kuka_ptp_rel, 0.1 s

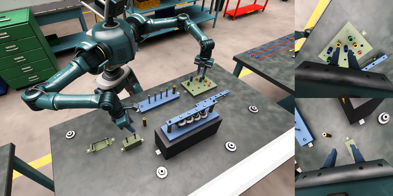R joints 119 90 -120 121 -85 70 -15, 389 -353 129, 24 23 -94, 71 -71 0, 46. L joints 93 43 -100 84 -87 83 -50, 528 253 90, -1 1 -100, 100 0 -1, 26. Torso joints 414. Base. Camera 722 -667 779, -41 56 -72, 84 54 -6

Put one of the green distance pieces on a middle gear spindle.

L: PTP_REL {A1 -0.71, A2 0.02, A3 0.01, A4 -1.78, A5 0.03, A6 -0.47, A7 -0.93}
